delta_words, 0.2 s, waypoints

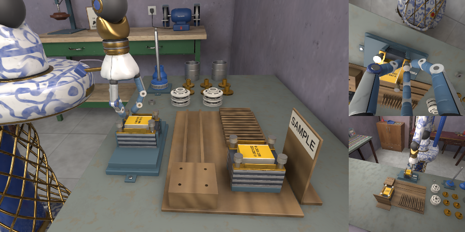R -138 261 542, 0 100 0, 25 0 97, 24, tips 0 -20 146, 17 10 147, -17 10 147. Base. Camera 355, -2 47 88, 100 3 0

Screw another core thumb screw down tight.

R near 1 ccw 50 close 6t500503501i496498500m504498500 B500500500
